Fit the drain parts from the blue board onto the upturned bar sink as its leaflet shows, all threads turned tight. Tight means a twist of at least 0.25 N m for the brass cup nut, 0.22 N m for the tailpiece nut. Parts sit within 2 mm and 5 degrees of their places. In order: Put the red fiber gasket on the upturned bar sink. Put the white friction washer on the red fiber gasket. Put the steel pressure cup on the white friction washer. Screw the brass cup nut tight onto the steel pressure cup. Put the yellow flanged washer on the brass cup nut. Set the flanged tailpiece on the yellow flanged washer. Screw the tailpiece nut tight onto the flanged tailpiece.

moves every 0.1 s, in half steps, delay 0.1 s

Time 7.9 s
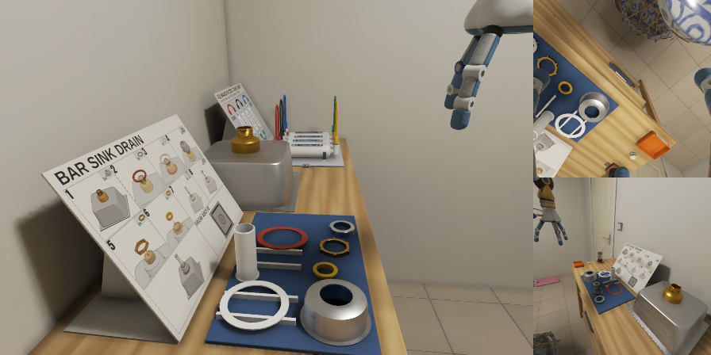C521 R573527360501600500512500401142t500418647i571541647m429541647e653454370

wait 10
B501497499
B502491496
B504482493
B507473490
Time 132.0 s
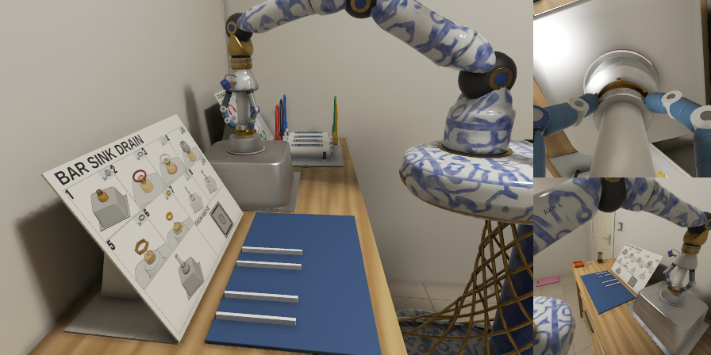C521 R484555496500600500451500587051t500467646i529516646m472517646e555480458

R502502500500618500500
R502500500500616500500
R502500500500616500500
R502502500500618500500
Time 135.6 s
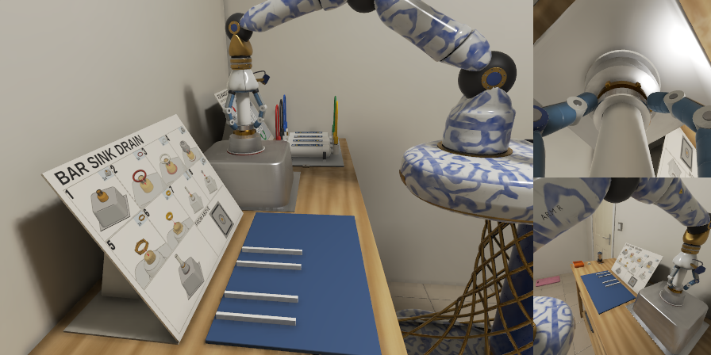C521 R484555496500600500533500406054t500465647i530517647m470517647e560476472

Rt500501500i499499500m502499500
Rt500505499i495497499m506497498
Rt500509498i491495497m511495497
R500502500t500511497i489493496m513493496
R500502500500510500500
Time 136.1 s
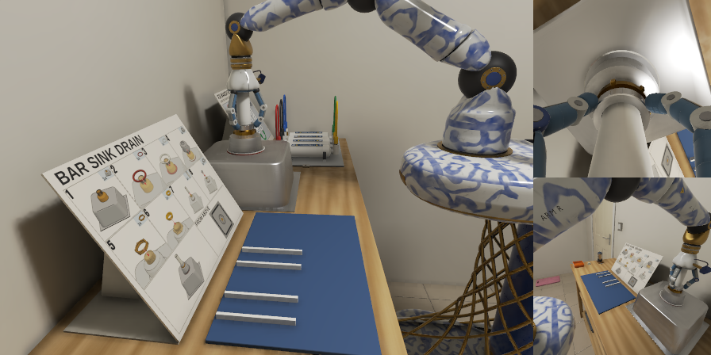C521 R484555496500600500543500410052t500466647i528517647m470517647e560476473

R500502500500552500500
R500502500498594500500e493502477
R500502500498614500500
R500502500500620500500
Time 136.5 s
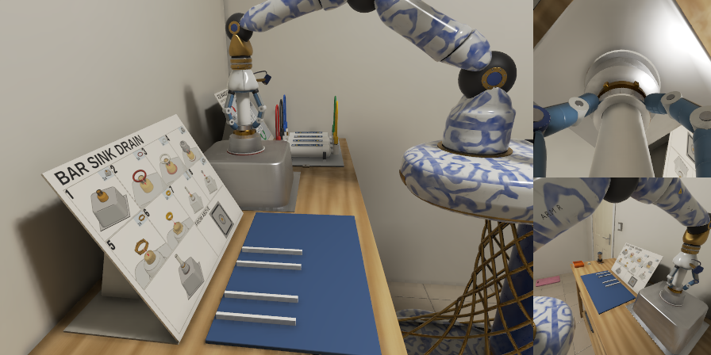C521 R484555496500600500508500400051t500466647i528516646m471517647e560476470

R500502500500620498500
R500502500500620498500
R500502500500618500500
R500502500500618500500
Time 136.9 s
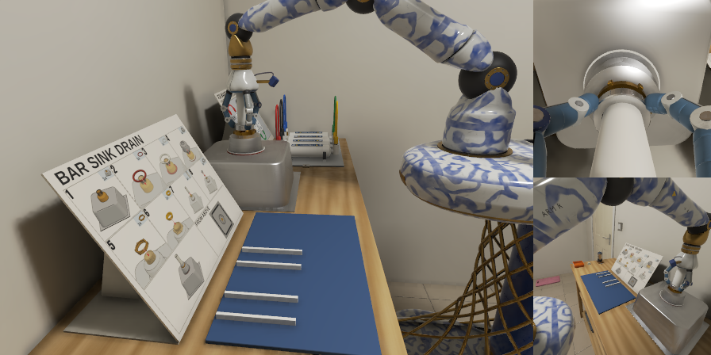C521 R484555496500600500427500432051t500467647i529517646m472517647e558477466

R500502500498620500500i489494496m510492496
R500502500498620500500
R502500500500618500500
R500500500500618500500e491510475
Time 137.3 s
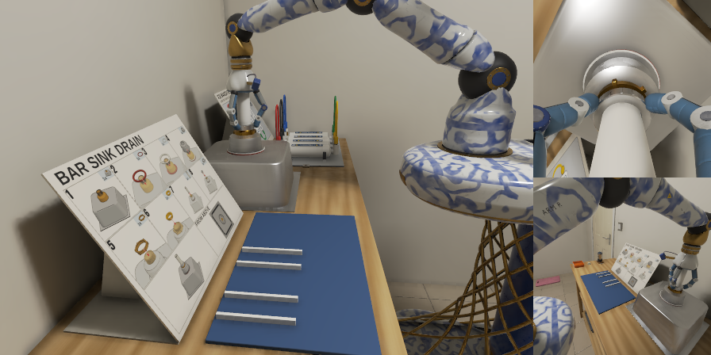C521 R484555496500600500401500515051t500467647i529517646m472517647e557478462

R500502500500618500500
R500502500500618500500
R500500500498618500500
R500500500498618500500
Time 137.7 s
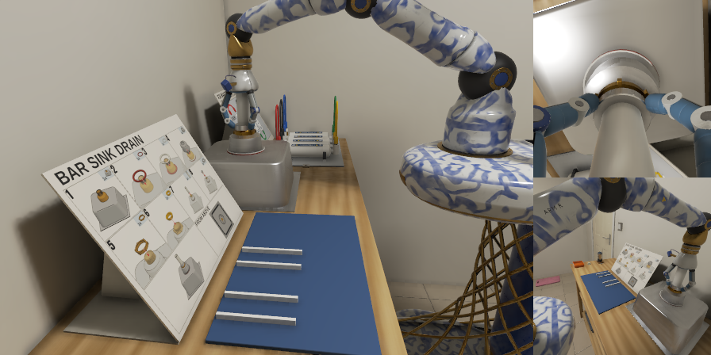C521 R484555496500600500449500586051t500467647i529517646m472516646e555480458

R502502500500620500500
R502500500500620500500
R500500500500618500500e489516478
R500500500500618500500
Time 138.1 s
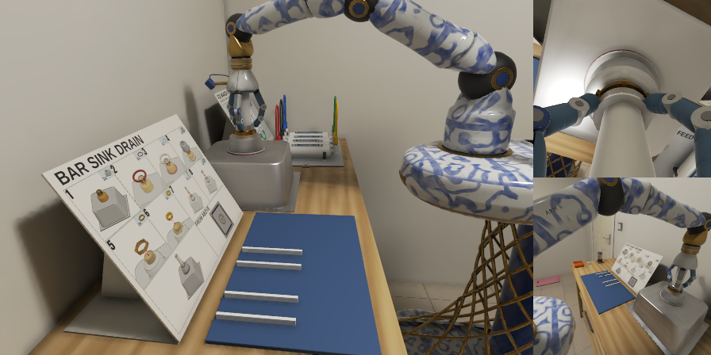C521 R484555496500600500536500593051t500467647i529517646m472516646e554482455

R500500500500618500500
R500502500500618500500
R500500500500620500500
R500500500500610500500t500507498i491495498m508494498
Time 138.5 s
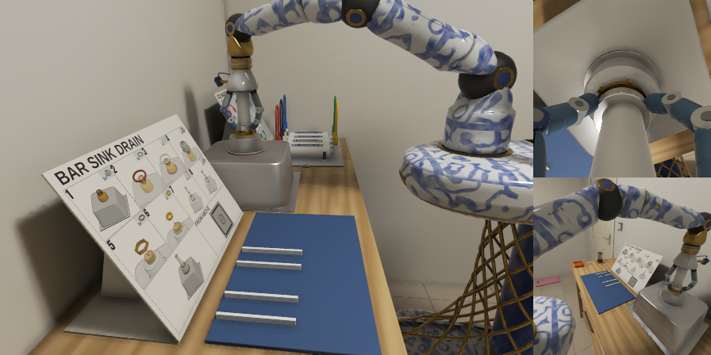C521 R484555496500600500595500531051t500467647i529517646m471516646e552486451

R500500500500566500500t500502499i497498499m503498499
R500498500500512500500t500499500i501500500m499500500
R500498500500452500500t500499500i501501500m499501500
R500498500500404500500t500498500i502501500m498501500e505492505
